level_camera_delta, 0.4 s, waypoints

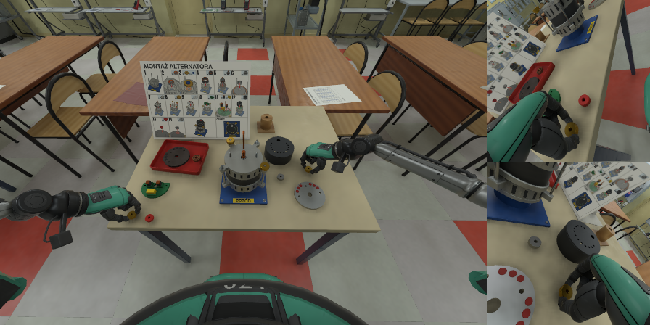R 244 528 394, 0 100 0, -70 0 72, 8, tips 15 30 124, 15 63 125, 7 43 71, -10 40 63, -21 39 57. L -349 527 215, 0 100 -1, -72 0 -70, 8, tips 15 -30 124, 15 -63 125, 6 -44 71, -10 -40 63, -21 -39 56. Base. Head 0 48. Camera 1364, 0 78 62, 100 0 0

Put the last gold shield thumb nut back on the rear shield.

R500470501500500500492t501516496i502485495m500500495r500500495l500500496 L500471500500500500492t502483495i503516495m500500496r500500496l500500498 B500500500
